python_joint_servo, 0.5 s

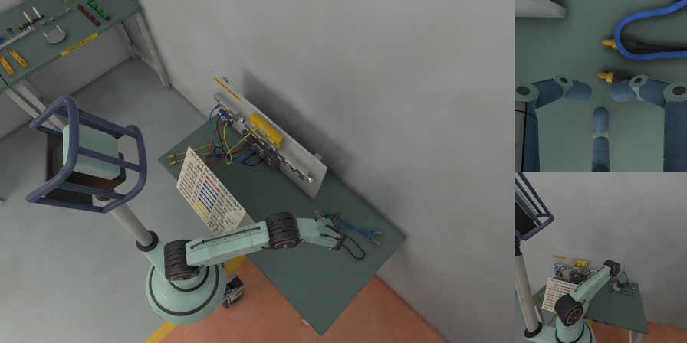R joints 33 61 78 51 50 45, 548 -209 800, 28 47 -84, -36 -76 -55, 23, tips 0 -20 133, 17 10 133, -17 10 132. Torso joints 304. Base. Camera 66 -338 2278, 28 32 -90, 72 -69 -2
arm.servo_j([0.575, 1.072, 1.365, 0.888, 0.869, 0.782])
arm.gripper.move(0.023)
arm.move_thumb(0.000, -0.020, 0.133)
arm.move_index(0.017, 0.010, 0.133)
arm.move_middle(-0.017, 0.010, 0.132)
torso.move(0.304)
base.move(0.000, 0.000, 0.000)

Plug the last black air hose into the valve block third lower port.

arm.servo_j([0.603, 1.125, 1.302, 0.921, 0.900, 0.854])
arm.gripper.move(0.024)
arm.move_thumb(0.000, -0.019, 0.133)
